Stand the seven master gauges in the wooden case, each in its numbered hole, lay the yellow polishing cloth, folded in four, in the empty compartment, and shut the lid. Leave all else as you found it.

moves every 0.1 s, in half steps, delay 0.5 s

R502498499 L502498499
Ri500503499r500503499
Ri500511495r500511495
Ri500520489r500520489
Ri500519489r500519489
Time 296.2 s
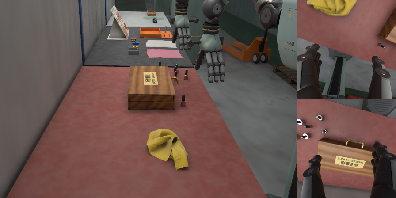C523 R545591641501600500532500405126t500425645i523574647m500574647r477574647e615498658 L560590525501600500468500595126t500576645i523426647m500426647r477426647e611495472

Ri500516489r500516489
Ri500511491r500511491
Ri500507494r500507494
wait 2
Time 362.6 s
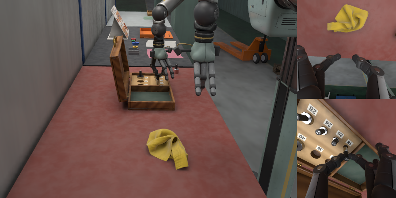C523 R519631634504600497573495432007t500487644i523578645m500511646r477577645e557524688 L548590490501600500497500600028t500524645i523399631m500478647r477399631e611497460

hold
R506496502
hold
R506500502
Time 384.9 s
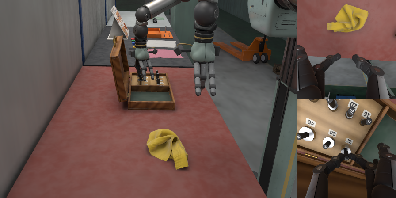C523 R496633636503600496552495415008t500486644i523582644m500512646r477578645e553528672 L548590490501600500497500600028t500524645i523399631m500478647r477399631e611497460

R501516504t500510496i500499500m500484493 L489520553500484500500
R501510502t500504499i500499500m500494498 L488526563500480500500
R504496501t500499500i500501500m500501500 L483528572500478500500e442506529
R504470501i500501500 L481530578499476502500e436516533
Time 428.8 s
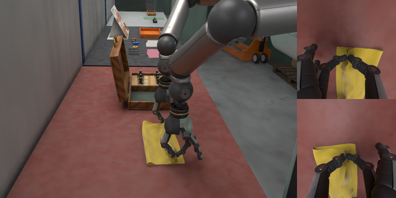C523 R524647533500600500599500510000t500491644i523577645m500506645r477589640e545527587 L530646471500600500401500489000t500512643i523423645m500495644r477423645e549526417

hold
hold
R496510499 L496508499
R492518500i500501500 L492518498t500481491m500526483
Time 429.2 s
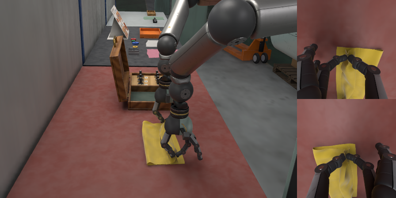C523 R524646533500600500599500510000t500491644i523577645m500506645r477589640e545527587 L530647471500600500401500489000t500512643i523423645m500495644r477423645e549527417

R496518501t500512493i500507497m500480487r500504497 L494518498t500490495i500493497m500515491r500493497e500520506
R498512499t500495499i500516491m500502497r500506496 L498512501t500507500i500483491m500492500r500484492e501516504
R504508501t500482501i500519489m500519501r500512491 L504506501t500519502i500485491m500476503r500480488e502510501
R508506500t500480502i500516489m500522502r500511491 L506500500t500522503i500487491m500472504r500485490
R508500500i500511492m500519503r500506495 L506500500t500522502i500490492r500489491
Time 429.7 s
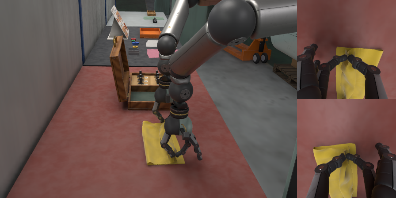C523 R523647533500600500599500510000t500491644i523577645m500506645r477589640e545527586 L530647471500600500401500490000t500512643i523423645m500495644r477423645e549527417

R510498501t500492501m500513502r500504496 L508502500t500518501i500491493m500485501
R508500500t500497500m500510501r500502498 L511502499t500515501m500488501
R508500500i500504496m500508501 L511502499m500489501
R508500502i500503497 L511502499t500505500m500496501
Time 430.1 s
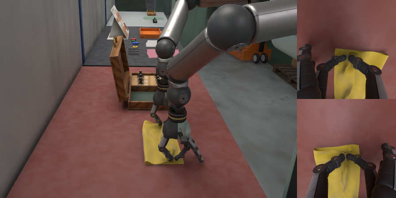C523 R522650533500600500599500510007t500486643i523592638m500510644r477595636e545529585 L529650471500600500401500490010t500516642i523409638m500488644r477408638e549530418

R508500502t500501500i500502498m500503501 L511502499t500493499i500501501m500508499r500502502
R508500502t500505499i500501499m500494499r500498502 L508502500t500482497i500504503m500525494r500504504
R510500501t500509498i500498501m500486497r500494505 L508502500t500499500i500500499m500499500r500499500
R510500501t500512497i500495504m500482495 L511500499t500501501i500498498m500492502
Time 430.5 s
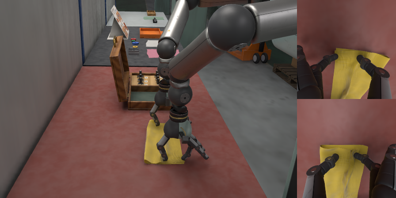C523 R524650533500600500599500510038t500471645i523600631m500527646r477602630e545529585 L530650471500600500401500489049t500537645i523398630m500470646r477398629e550530417

R508498502t500508498i500494504m500488497r500494505 L511500499t500500501i500497498m500498502
R506490502i500496503m500496500r500494505 L509502498t500490499i500502502m500516497r500501501
R504478501t500501501i500498501m500502502r500493505 L511502499t500485497i500506505m500523494r500505504
R505458506i500502499m500504503 L511500499t500491499i500506505m500513497r500508506
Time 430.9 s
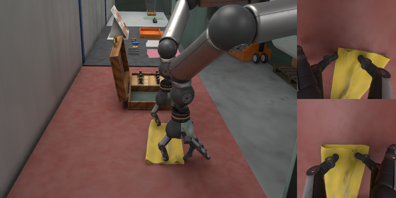C523 R525650533500600500599500510039t500472645i523600632m500528646r477602629e545529586 L531650471500600500401500489041t500535644i523399631m500476645r477399630e550530417

R505444510500502500500t500493502i500515488m500509503r500507494 L509496498t500495500i500506505m500504500r500507505
R504442501500518500500t500490502m500512503r500510492 L507480498i500506505m500498502r500507505
R501448482500538500500t500487501i500511491m500513501r500511492 L506464495i500507505m500497502r500507504
R495466459500562500500t500487501m500512501 L509442484t500501501i500492493m500488503r500490492
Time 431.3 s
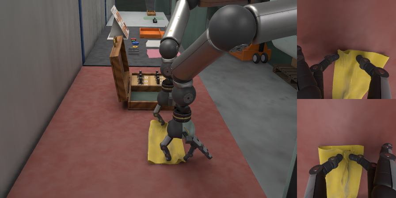C523 R526650534500600500599500510014t500482642i523590639m500513642r477595635e546529587 L533650472499600500401499490037t500532644i523398629m500478646r477399631e550530417

R488484440500582500500t500489500m500509500 L511428470t500505502i500492493m500485503
R485494431501590498500t500493500m500506500e485524444 L510428443t500509501i500491492m500485502
R484496427500594500500r500501499e486528435 L510432415t500509501m500488501
R484496427502594501500e489532432 L510436395t500507500
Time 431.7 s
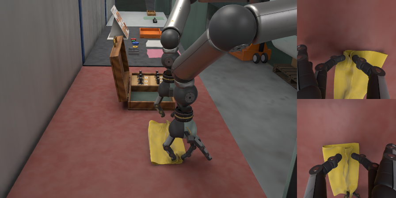C523 R527639534500600500600500505026t500477644i523599633m500522646r477597634e546523591 L534649471500600500401500489015t500523643i523405636m500490643r477407637e550529416

R485496429500592500500e492532435 L509438384m500496500
R487496436500584500500e495524440 L509438384e578472404
R489498445500574500500 L509436382e587482409
R492498462499552502500 L509438382
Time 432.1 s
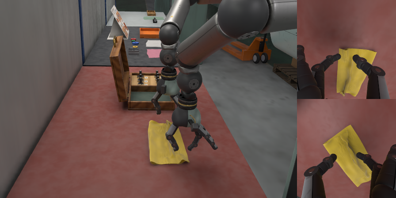C523 R524635523500600500587500451051t500465645i523602629m500534647r477601630e544525584 L536635464500600500401500489033t500526645i523400631m500476647r477399630e553520406

R497498480499532502500 L507440383
R500498494 L508440388
R500498500500504500500 L508438388
L506446400e565488469
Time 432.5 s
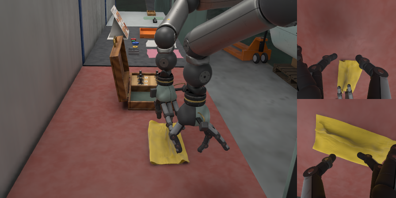C523 R520634508501600501537500407054t500464645i523602629m500535647r477601630e542531570 L537621440500600500401500490046t500533645i523398629m500469647r477398629e568511385

L506454414e547488482
L504468445e528494489
L503482470
L501492488
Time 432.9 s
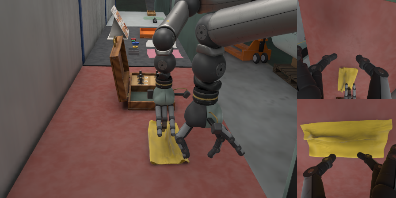C523 R519634502500600501511501401054t500464645i523602629m500535647r477601630e542533565 L538608414500600500401500490047t500533645i523398629m500469647r477398629e589507369

L502496499
hold
hold
hold
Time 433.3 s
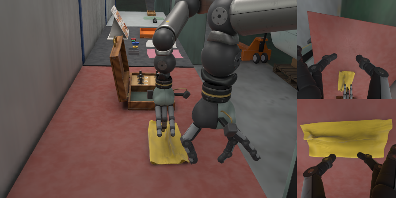C523 R519634501500600501510501401054t500464645i523602629m500535647r477601630e542533565 L539599395500600500401500489047t500533645i523398629m500469647r477398629e602506363

hold
R503498503
L503496505
hold
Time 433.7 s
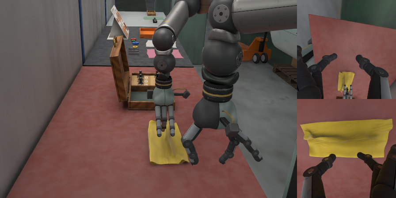C523 R519634502500600501510501401054t500464645i523602629m500535647r477601630e542533565 L539598394500600500401500490047t500533645i523398629m500469647r477398629e602506363

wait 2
R508518502498502499500
R512538501498506501500
R516552501498508501500
R515550500498508499500 L501498502
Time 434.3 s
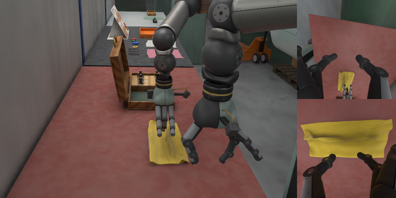C523 R519634502500600501511501401054t500464645i523602629m500535647r477601630e542533565 L539598394500600499401500490047t500533645i523398629m500469647r477398629e602506363

R513544500
R506532500499502502500
R504528501
R503524503
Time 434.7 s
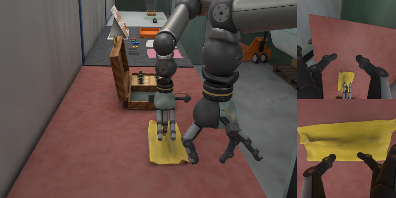C523 R521640502500600500508500400054t500464645i523603629m500535647r477601630e543536565 L539598394500600499401500490047t500533645i523398629m500469647r477398629e602506363

R503514503
hold
hold
hold
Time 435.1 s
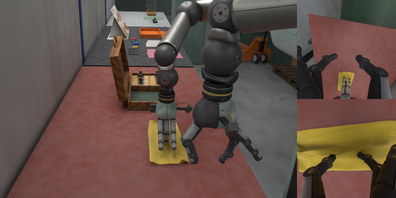C523 R522649501500600499505499400054t500464645i523603629m500535647r477601630e544542564 L539598394500600499401500490047t500533645i523398629m500469647r477398629e602506363

Rt500503500m500497500
Rt500505500m500495500
hold
Rm500496500
Rt500504500m500496500
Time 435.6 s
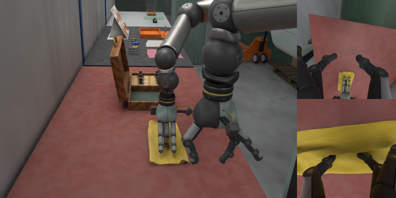C523 R522650501500600500505500400054t500463645i523603629m500535646r477601630e545544563 L539598394500600499401500489047t500533645i523398629m500469647r477398629e602506363

Rt500504500m500496500
Rt500504501m500496501
Rt500504501m500496501
Rt500504500m500496500
Rt500505500m500495500
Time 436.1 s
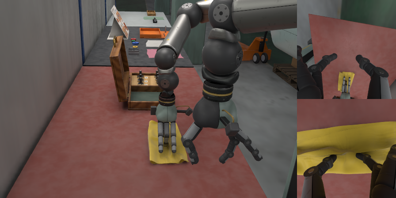C523 R522650501500600500505500400047t500466644i523603629m500531646r477601630e545544563 L539598394500600499401500490047t500533645i523398629m500469647r477398629e602506363

Rt500505500m500495500
Rm500496500
Rt500504500m500496500
Rt500504500m500496500
Rt500504500m500496500
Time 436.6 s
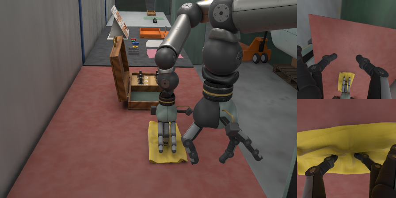C523 R522650501500600500505500400040t500469645i523603629m500527647r477601630e545544563 L539598394500600499401500490047t500533645i523398629m500469647r477398629e602506363

Rt500504500m500496500
Rt500504501m500496501
Rm500496501
Rt500504500m500496500
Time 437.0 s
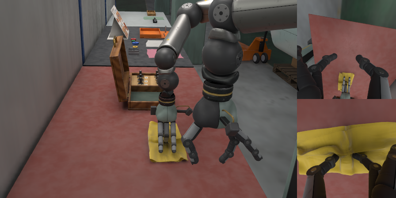C523 R522650501500600500505500400032t500472645i523603629m500522646r477601630e545544563 L539598394500600499401500489047t500533645i523398629m500469647r477398629e602506363

Rt500505500m500495500
Rm500495500
Rt500504500m500496500
Rt500504500m500495500
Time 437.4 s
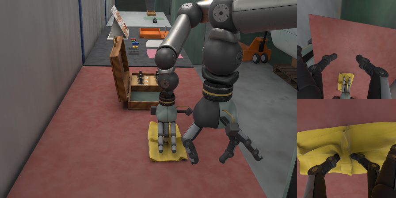C523 R522650501500600500505500400024t500476644i523603629m500517646r477601630e545544563 L539598394500600499401500489047t500533645i523398629m500469647r477398629e602506363

hold
Rt500503501m500495500
Rt500503501m500496500
Rt500503501m500496501
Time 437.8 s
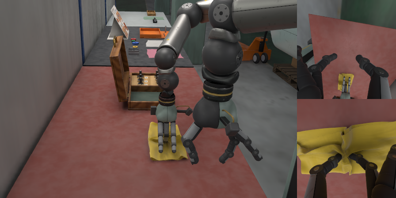C523 R522650501500600500505500400015t500480644i523603629m500512646r477601630e545544563 L539598394500600499401500489047t500533645i523398629m500469647r477398629e602506363

Rt500504500m500495500
Rt500499500m500495500
Rt500505498m500492496r500501499
Rt500514494i500497503m500479488r500498501
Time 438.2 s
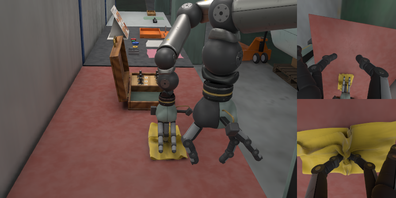C523 R522650501500600500505500400007t500484644i523603629m500508646r477601630e545544563 L539598394500600499401500489047t500533645i523398629m500469647r477398629e602506363

Rt500522489i500494505m500469479r500495504
Rt500523488i500492506m500467477r500494505
Rt500523489i500494505r500495504
Ri500494505r500496503
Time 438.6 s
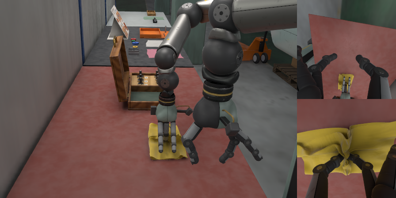C523 R522650501500600499505499400003t500485645i523603629m500505647r477601631e545544563 L539598394500600499401500489047t500533645i523398629m500469647r477398629e602506363

Ri500493505
Ri500495504r500497502
R503492503i500497502
R503468503i500497502
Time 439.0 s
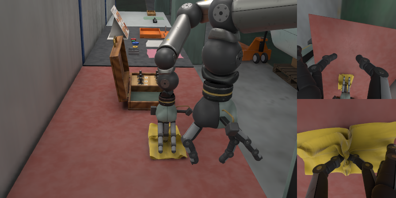C523 R522650501500600499505499400000t500486644i523596635m500504646r477594637e545544563 L539598394500600499401500490047t500533645i523398629m500469647r477398629e602506363

R502438501i500498501r500499500
R502414501r500499501e488448511
R502400501i500499501r500497501e486428506
R504398501i500497501r500496502e488420505
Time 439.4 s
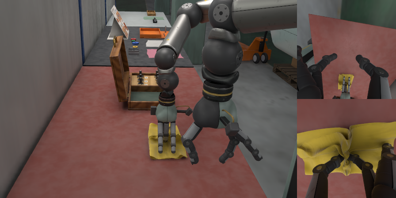C523 R523650501500600500505500400000t500486644i523590640m500504646r477590640e545544563 L539598394500600499401500490047t500533645i523398629m500469647r477398629e602506363

R502402507i500498501r500497501e491408504
R499404518r500496502e497398512
R495414538i500497501r500495502e505398526
R490430564r500495502e512416545
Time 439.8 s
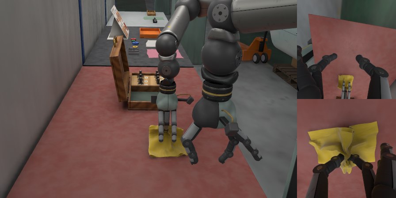C523 R522636501500600499505499400000t500487644i523587641m500504646r477588640e543537566 L539598394500600499401500489047t500533645i523398629m500469647r477398629e602506363

R487452582r500496502e515454563
R483472593501502498500i500496502e517476570
R482488597i500496502
R480494598
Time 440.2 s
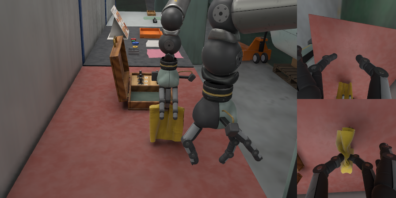C523 R522615503499600499505499400000t500487644i523585642m500504646r477583643e541517569 L539598394500600500401500489047t500533645i523398629m500469647r477398629e602506363

R482496597502500501500
R484494597
R484496597502502501500e527494556
R486504598e528498554
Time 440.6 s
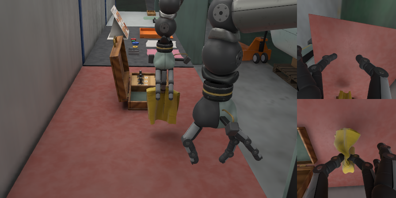C523 R518606521500600499504499400000t500487644i523580644m500504646r477578645e545505582 L539598394500600499401500490047t500533645i523398629m500469647r477398629e602506363

R489514595e527504550
R492526591e526518547
R496532584e524530545
R499536583e524526540
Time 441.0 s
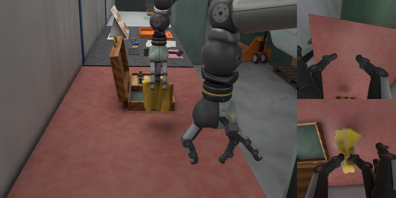C523 R514605542500600500503500400000t500487644i523578645m500504646r477578645e550504597 L539598394500600499401500489047t500533645i523398629m500469647r477398629e602506363

R499538581
R499540581
R500538579
R499538581
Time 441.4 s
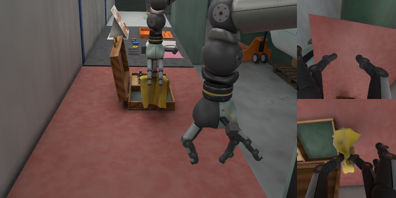C523 R511610562500600500503500400000t500487644i523578645m500504646r477578645e557505609 L539598394500600499401500489047t500533645i523398629m500469647r477398629e602506363

R500540577
R500540571
R500542563
R500544556e508532509 Le495496503
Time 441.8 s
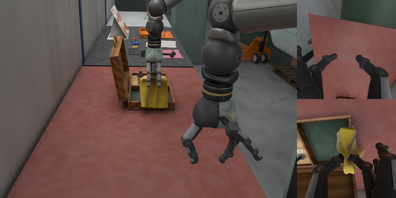C523 R511618580501600501503501400000t500487644i523578645m500504646r477578645e563510618 L539598394500600499401500489047t500533645i523398629m500469647r477398629e602506363

R501544548
R500542544
R501538540501500502500
R501534534
